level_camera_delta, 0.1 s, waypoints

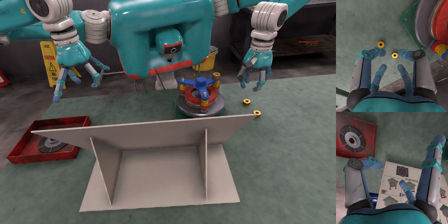R -266 266 465, 0 100 0, 88 0 -48, 53, tips 0 -33 113, 92 0 112, 0 33 114, -96 0 108. L 262 358 545, -1 100 1, -99 0 -13, 41, tips 0 27 123, 27 0 123, 0 -27 123, -28 0 123. Base. Camera 490, -6 64 76, 100 9 0

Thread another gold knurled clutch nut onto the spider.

R500500499500500500501t500500500i504500496m500501500r501500500 L505511497500470500501t500500500i500500500m500499500r500500499 B500500500
